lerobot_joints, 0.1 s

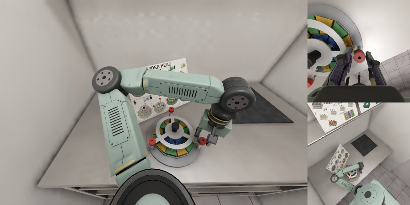R joints -28 107 68 135 63 93 101, 443 -214 99, 1 0 -100, -53 -85 0, 38. Torso joints 595. Base. Camera 239 -2 509, 73 -2 -68, -2 -100 0
{"j1.pos": -28.4, "j2.pos": 107.3, "j3.pos": 67.7, "j4.pos": 135.2, "j5.pos": 62.5, "j6.pos": 92.6, "j7.pos": 100.9, "grip.pos": 31, "t1.pos": 594.5, "forward.pos": 0.0, "left.pos": 0.0, "turn_left.pos": 0.0}

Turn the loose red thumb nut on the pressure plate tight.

{"j1.pos": -29.6, "j2.pos": 110.0, "j3.pos": 68.6, "j4.pos": 134.8, "j5.pos": 60.8, "j6.pos": 90.0, "j7.pos": 75.7, "grip.pos": 31, "t1.pos": 594.2, "forward.pos": 0.0, "left.pos": -0.2, "turn_left.pos": 0.0}
